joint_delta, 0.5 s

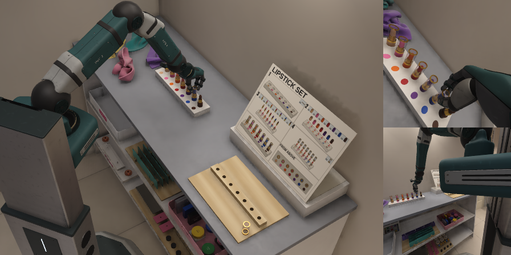R joints 24 59 91 -8 0, 646 -245 91, 2 0 -100, 91 -41 2, 14, tips 15 32 124, 23 61 125, 6 61 125. Torso joints 779. Base. Camera -798 -753 1401, 66 24 -71, 35 -94 1

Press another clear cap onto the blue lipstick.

R501513492496500486t502520493i499491497m500491496 B500500500
